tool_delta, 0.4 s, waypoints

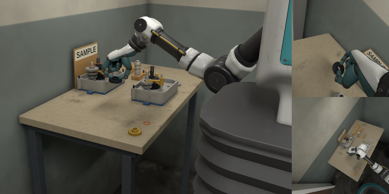R -98 360 1099, -9 100 -1, -99 -9 10, 8, tips 18 31 107, 20 62 109, 6 45 63, -10 42 56, -22 42 51. Base. Camera 1261, 1 36 93, 100 -4 0

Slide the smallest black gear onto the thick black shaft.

R383422447491487504492t501518490i502482488m500500500r500500500l500500500 B500500500
